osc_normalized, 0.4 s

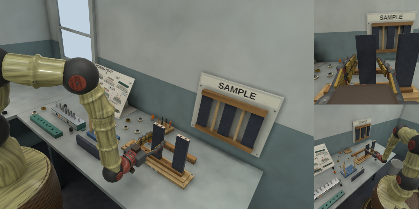R 536 -369 161, 98 -20 0, -20 -98 0, 70. Base. Camera -219 -688 812, 80 35 -48, 44 -89 9

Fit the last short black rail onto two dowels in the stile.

[-0.091, 0.019, -0.001, 0.000, 0.000, 0.000, -0.06, 0.000, 0.000, 0.000]
